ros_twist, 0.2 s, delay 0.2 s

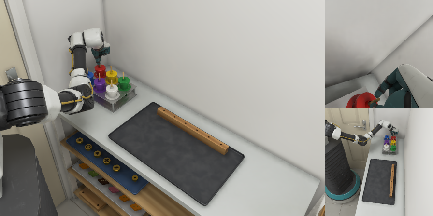R 620 -480 988, 5 -1 -100, 92 -39 5, 3, tips 15 34 124, 16 60 125, 7 45 63, -10 42 56, -22 42 51. Base. Camera -618 -276 1815, 67 -30 -67, -37 -93 5

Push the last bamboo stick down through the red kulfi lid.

twist: {linear: {x: 0.002, y: 0.000, z: 0.101}, angular: {x: 0.07, y: 0.21, z: 0.00}}
gripper: {position: 0.026}
thumb: {thumb_x: 0.000, thumb_y: -0.055, thumb_z: 0.000}
index: {index_x: 0.001, index_y: 0.062, index_z: 0.000}
middle: {middle_x: 0.000, middle_y: 0.000, middle_z: 0.000}
ring: {ring_x: 0.000, ring_y: 0.001, ring_z: -0.009}
little: {little_x: 0.004, little_y: -0.009, little_z: 0.013}
cmd_vel: {linear: {x: 0.000, y: 0.000}, angular: {z: 0.00}}
